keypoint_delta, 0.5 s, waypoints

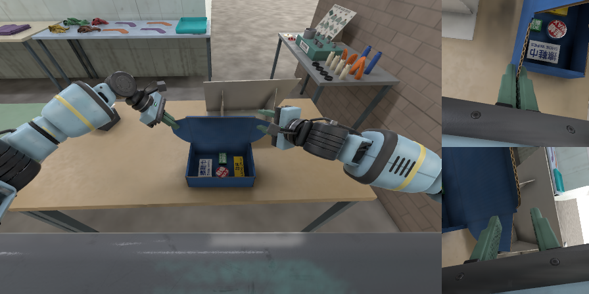R 132 350 423, -47 37 80, -2 -91 42, 40. L -168 416 474, 58 81 11, 1 13 -99, 2. Base. Head 0 49. Camera 1434, 0 75 66, 100 0 0

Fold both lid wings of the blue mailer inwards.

R554464561491561400494603450 L501500499499500506499501497 B501500500 E500500
